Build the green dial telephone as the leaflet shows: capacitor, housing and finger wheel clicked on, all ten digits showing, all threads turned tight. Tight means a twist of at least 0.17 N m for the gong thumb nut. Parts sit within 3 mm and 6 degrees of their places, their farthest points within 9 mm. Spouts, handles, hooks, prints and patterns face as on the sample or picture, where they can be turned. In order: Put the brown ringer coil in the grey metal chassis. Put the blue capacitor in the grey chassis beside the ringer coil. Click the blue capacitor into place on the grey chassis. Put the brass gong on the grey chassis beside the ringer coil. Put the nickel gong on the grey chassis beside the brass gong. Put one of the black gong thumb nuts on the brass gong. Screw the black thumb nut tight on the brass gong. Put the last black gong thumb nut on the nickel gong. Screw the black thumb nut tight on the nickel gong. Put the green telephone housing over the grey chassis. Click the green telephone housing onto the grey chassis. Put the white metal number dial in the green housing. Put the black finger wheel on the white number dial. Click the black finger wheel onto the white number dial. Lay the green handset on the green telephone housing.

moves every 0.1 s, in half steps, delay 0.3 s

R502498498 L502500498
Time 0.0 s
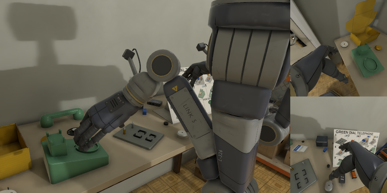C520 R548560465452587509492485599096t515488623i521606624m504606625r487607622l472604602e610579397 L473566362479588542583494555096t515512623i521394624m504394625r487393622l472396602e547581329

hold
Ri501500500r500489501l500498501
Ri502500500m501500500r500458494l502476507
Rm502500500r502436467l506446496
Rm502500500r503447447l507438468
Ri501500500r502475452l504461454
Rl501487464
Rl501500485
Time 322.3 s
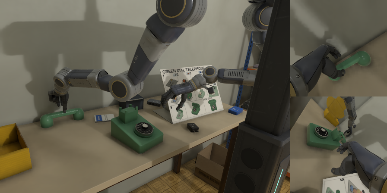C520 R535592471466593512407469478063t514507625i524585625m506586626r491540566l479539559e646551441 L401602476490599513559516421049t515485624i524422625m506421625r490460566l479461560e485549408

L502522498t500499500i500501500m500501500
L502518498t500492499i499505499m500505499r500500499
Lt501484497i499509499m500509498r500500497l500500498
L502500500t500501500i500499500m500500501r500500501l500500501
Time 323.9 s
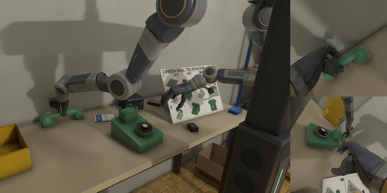C520 R535592471466593512407469478063t514507625i524585625m506586626r491540566l479539559e646551441 L400610476490599513559516421025t516472623i524432625m506432625r490459563l479460557e484548409

Lr500500497l500500498
hold
L504484499r500499497l500499498
L506462499
L525448493502498502500
L562446484504498501500r500499499l500499498
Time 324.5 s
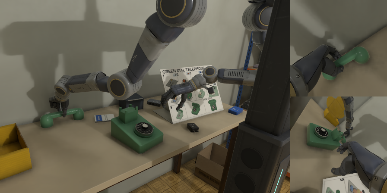C520 R535592471466593512407469478063t514507625i524585625m506586626r491540566l479539559e646551441 L400610476490599513559516421025t516471623i524432625m506432625r490460559l479460554e484548409

L588450480504496501500
L596456480504496501500
L598462480504496501500r499499499
L598464480504496501500
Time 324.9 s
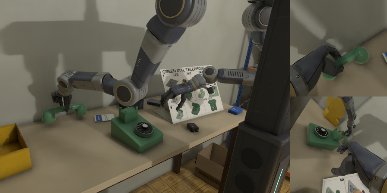C520 R535592471466593512407470478063t514507625i524585625m506586626r491540566l479539559e646551441 L407601475490598514560517422025t516472624i524432625m506432625r490459557l478459552e492553405

L598466480506496501500
L598466478506496501500
L598464478504496501500
L598464478504496501500
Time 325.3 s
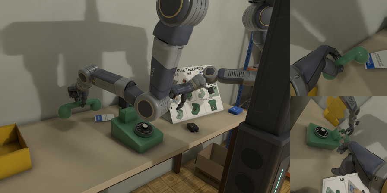C520 R535592471466593512407469478063t514507625i524585625m506586626r491540566l479539559e646551441 L431591470487598517562522425025t516472624i524432625m506432625r490457556l478458551e514562391

L598466480504496501500
L598466480504496501500
L597466476502496500500
L596470470497496496500
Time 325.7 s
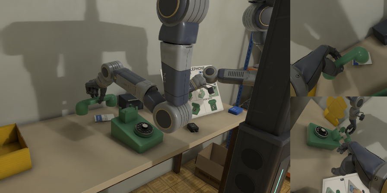C520 R535592471466593512407469478063t514507625i524585625m506586626r491540566l479539559e646551441 L452584466485597521564525428025t516472624i524432625m506432625r490457556l478458551e526562377

L592480467491496494500
L583494462484496489500
L561512468484496491500
L530532484491498496500
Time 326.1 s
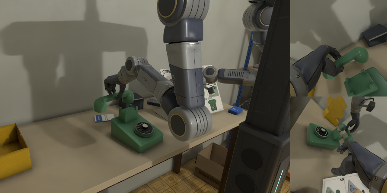C520 R535592471466593512407469478063t514507625i524585625m506586626r491540566l479539559e646551441 L474577460486597520567524430025t516472624i524432625m506432625r490457556l478458551e533559364

L509532494
L502516498
hold
hold
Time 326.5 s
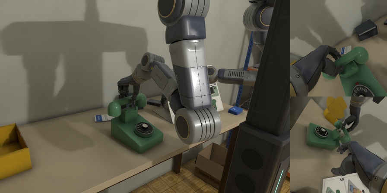C520 R535592471466593512407469478063t514507625i524585625m506586626r491540566l479539559e646551441 L485581455490599511570515430025t516472624i524432625m506432625r490457556l478458551e535557360

hold
hold
L500500498498500498500
L498502498495500495500
L498504498495500493500
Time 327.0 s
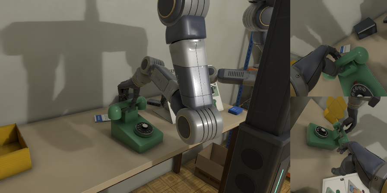C520 R535592471466593512407469478063t514507625i524585625m506586626r491540566l479539559e646551441 L485582454490599511570515430025t516472624i524432625m506432625r490457556l478458551e535557360

L500508498
L502510498
L502508498
L502508498
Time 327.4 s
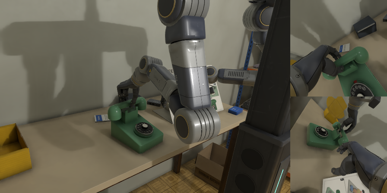C520 R535592471466593512407469478063t514507625i524585625m506586626r491540566l479539559e646551441 L484583454494599508570510429025t516472624i524432625m506432625r490457556l478458551e534558362

L502508498
L500508498
L500508500
L502506500
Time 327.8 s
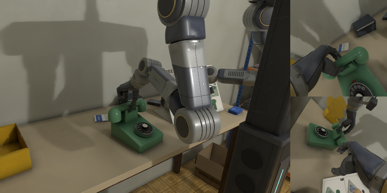C520 R535592471466593512407469478063t514507625i524585625m506586626r491540566l479539559e646551441 L484586454494600508570510429025t516472624i524432625m506432625r490457556l478458551e534558361

L502502498
hold
hold
hold
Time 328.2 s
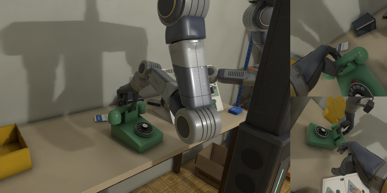C520 R535592471466593512407469478063t514507625i524585625m506586626r491540566l479539559e646551441 L484588454494599508570510429025t516472624i524432625m506432625r490457556l478458551e534558361

hold
hold
hold
hold
L502500498
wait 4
Lt501488497i499506499m500506498
Lt500501500i500501500m500501500
Lt500502500i500499500m500499500
Lt500503500i500497500m500497500
Lt500503500i500496500m500496500
Lt500504500
Li500499500m500499500
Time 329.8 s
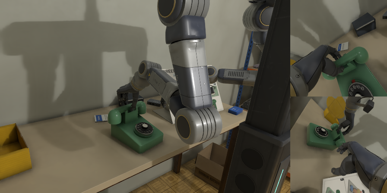C520 R535592471466593512407469478063t514507625i524585625m506586626r491540566l479539559e646551441 L484588454494600508570510429029t516473623i524430625m506430625r490457556l478458551e534558361

Lt500504501i500501500
L502494498t500504501
L502482498t500503500r500501502l500501502
L500470498t500502500i500499500r500501504l500501503
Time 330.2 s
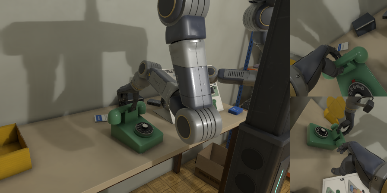C520 R535592471466593512407469478063t514507625i524585625m506586626r491540566l479539559e646551441 L484588454494600508570510429034t516476623i524427625m506427625r490457556l478458551e534558361

L500460500
L502458500m500499500r500500503l500500503
L502464500500502500500r500500503l501502504
L500476500r500500503l501501503
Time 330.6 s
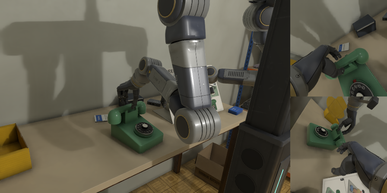C520 R535592471466593512407469478063t514507625i524585625m506586626r491540566l479539559e646551441 L484583454494600508570510429037t515479624i524428625m506427625r490459559l478459553e534558361

L500490498r500499503
Lr500500502l500500502
Lr500500502
hold
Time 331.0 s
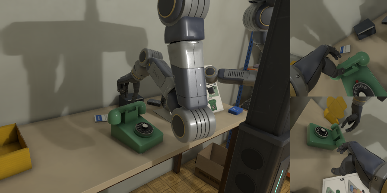C520 R535592471466593512407469478063t514507625i524585625m506586626r491540566l479539559e646551441 L485577454494600508569510429038t515480624i524427625m506426625r490458563l478460557e532559364

Ll501500501
Lr500501501
L500500498
Lr500501501l500501501
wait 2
L502508498503498504500t500506500i500494500m500494500
L502518498508498509500t500501500i500499500m500499500
L503526495510498510500
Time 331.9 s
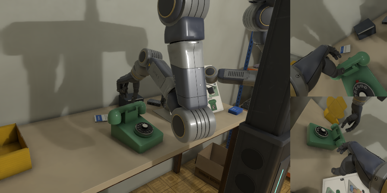C520 R535592471466593512407469478063t514507625i524585625m506586626r491540566l479539559e646551441 L484577454494600508570510429038t515480624i524427625m506426625r490460566l478461560e532559364

L503528495508498509500
L504528497505500505500
L502526500
L500524498
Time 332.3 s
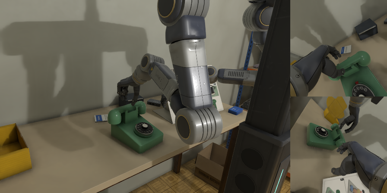C520 R535592471466593512407469478063t514507625i524585625m506586626r491540566l479539559e646551441 L484581454488598513570517431042t515482624i524425625m506425625r490460566l478461560e536556358

L500518498
L500510498
hold
hold
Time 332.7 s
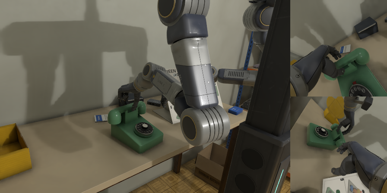C520 R535592471466593512407469478063t514507625i524585625m506586626r491540566l479539559e646551441 L484587454487598514569520431041t515481624i524426625m506425625r490460566l478461560e537555356

Lt499496500i500504500m500503500
Lt499488500i500511500m500511500
Li500511500m500511500
Lt500488500i500502500m500511500
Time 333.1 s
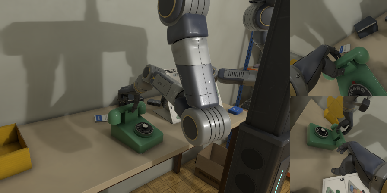C520 R535592471466593512407469478063t514507625i524585625m506586626r491540566l479539559e646551441 L484588454487598514570520431040t516481624i524426625m506426625r490460566l478461560e537555356

Lt501496499i499501499m500500499
Lt501487496i499506498m500504497r500500498l501499498
Lt502478493i498512497m500509495r500500497
Lt502475492i499512497m500511496l501499497
L500502500t502474492i499514497m500512496r500500497l501500497
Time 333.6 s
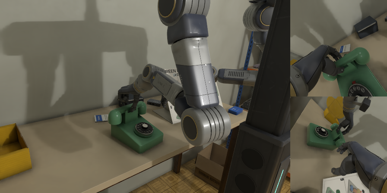C520 R535592471466593512407469478063t514507625i524585625m506586626r491540566l479539559e646551441 L484587454487598514570519431029t515476625i524432626m506433626r490460566l478461560e537555356

Li499514496r500500497l501500498
Lt502473491l500500498
Li498513496r500500497l500500498
hold
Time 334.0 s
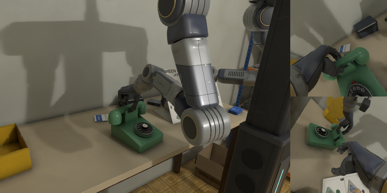C520 R535592471466593512407469478063t514507625i524585625m506586626r491540566l479539559e646551441 L484588454487598514570519431027t515476624i524434626m507433625r490460562l479460556e537555356

L500500500500500500500r500499497l500499498
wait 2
Lr500499498l500499498
Lt502477493i498511497m499510496r500499499
Lt501490498i499504499m500504499l500500499
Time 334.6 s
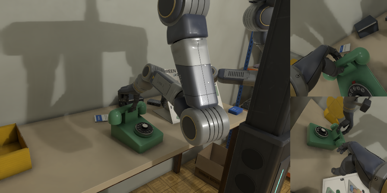C520 R535592471466593512407469478063t514507625i524585625m506586626r491540566l479539559e646551441 L484588454487598513570518431027t515476625i524434625m507434625r490459557l478459552e537556356

Lt500501500i500499500m500499500r500501501l500501501
Lt500502500i500498500m500498500r500501501
L502500498t500503500i500497500m500497500
Lt500505500i500496500m500496500
Lt500506500i500495500m500494500r500500503l501501503
Li500496500m500496500r500501504l501501504
Ll501501503
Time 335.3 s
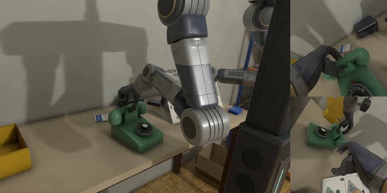C520 R535592471466593512407469478063t514507625i524585625m506586626r491540566l479539559e646551441 L484588454487598514570519431032t515477624i524431625m507430625r490459558l478460552e537556356

Lt500499500r500502503l500500502
Lr500500502l500500502
L500490500r500500502
L500480500500500502500r500500502
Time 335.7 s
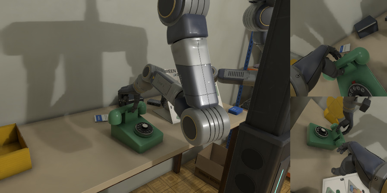C520 R535592471466593512407469478063t514507625i524585625m506586626r491540566l479539559e646551441 L484588454487598514570519431041t515482624i524427625m507426625r490460562l479461556e537555356

L502468498t500499500r500500502l500500502
L502460498
L500460500r500499501
L500466500r500499501l501500501
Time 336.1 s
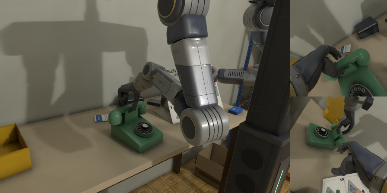C520 R535592471466593512407469478063t514507625i524585625m506586626r491540566l479539559e646551441 L484584454486598514570519431039t515481624i524427625m507426625r490461564l478461558e536556357

L500480498
hold
hold
L506492511504504501500t500502500i500498500m500498500
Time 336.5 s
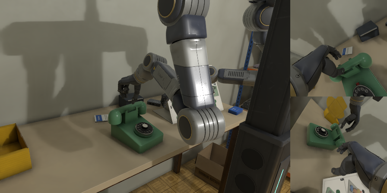C520 R535592471466593512407469478063t514507625i524585625m506586626r491540566l479539559e646551441 L484577454486598514570519431039t515480624i524427625m507426625r490460566l479461559e535557359

L513482528511510502500t500511500i500489500m500489500
L523470549514516501500
L530460564516520501500t500508500
L532454573517522503500
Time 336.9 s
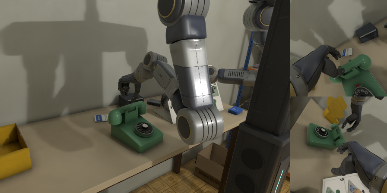C520 R535592471466593512407469478063t514507625i524585625m506586626r491540566l479539559e646551441 L485575456486598516568522430040t515481624i524426626m507425625r490460566l479461560e535557359

L533452577514522501500
L534452577511522502500
L531456570506520501500
L524466553502516502500
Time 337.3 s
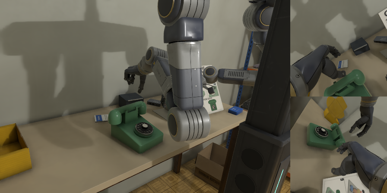C520 R535592471466593512407469478063t514507625i524585625m506586626r491540566l479539559e646551441 L493565474489594531555532423060t515491624i524416626m507416625r490460566l479461560e527561369

L517476536502510502500
L509486517502504500500
hold
hold
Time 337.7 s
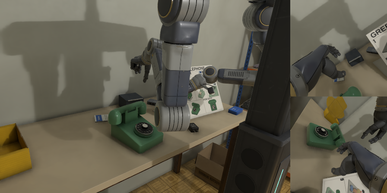C520 R535592471466593512407469478063t514507625i524585625m506586626r491540566l479539559e646551441 L498557487492593535545535418060t515491624i524416625m507416625r490460566l479461560e520562382

L499500496
hold
hold
R502480500t501502500i500498500m500499500
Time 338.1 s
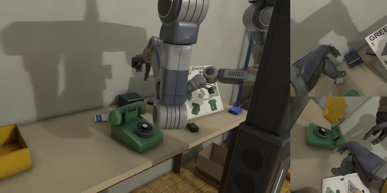C520 R535592471466593512407469478063t514507625i524585625m506586626r491540566l479539559e646551441 L498557487492593535544535418060t515491624i524416625m507416625r490460566l479461560e519562383

R509464502t501508500i500496500m500496499r500500498l500500499
R532476519504502497500t501503500i500498500m500498500r499500500l501500500
R556498537509502494500t500499500i500501500m500499500
R563514545509502496500t500497500i500502500m500501500r500500501l500500501
R563522543509502496500m500501500
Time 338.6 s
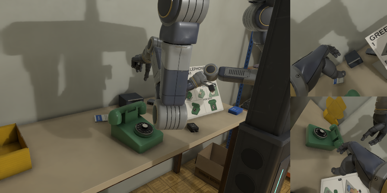C520 R537587472466593513407470478057t515511625i524583625m506584625r490540565l479539559e647550440 L498557487492593535545535418060t515491624i524416625m507416625r490460566l479461560e519562383

R549520534507502495500
R530512521506500497500
R516506507
hold
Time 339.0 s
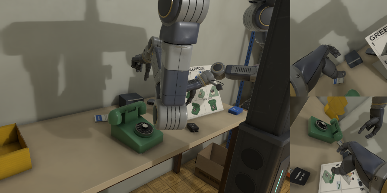C520 R549590481470593519406474477059t515510625i524584625m506584625r490540566l479539560e653545439 L498557487492593535544535418060t515491624i524416625m507416625r490460566l479461560e519562383

R500500498
hold
hold
hold
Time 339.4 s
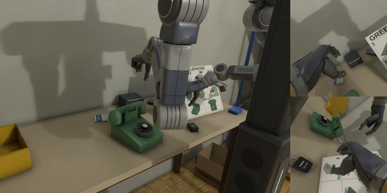C520 R553592484471593521406476477059t515510625i524584625m506584625r490540566l478539560e655544439 L498557487492593535545535418060t515491624i524416625m507416625r490460566l479461560e519562383

hold
hold
hold
hold
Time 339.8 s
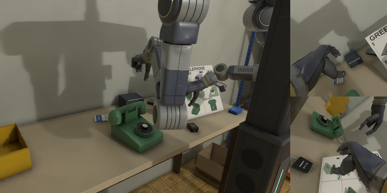C520 R553592484471593521406476477059t515510625i524584625m506584625r490540566l478539560e655544439 L498557487492593535545535418060t515491624i524416625m507416625r490460566l479461560e519562383

hold
hold
hold
hold
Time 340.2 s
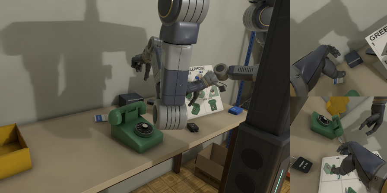C520 R553592484471593521406476477059t515510625i524584625m506584625r490540566l478539560e655544439 L498557487492593535545535418060t515491624i524416625m507416625r490460566l479461560e519562383

done
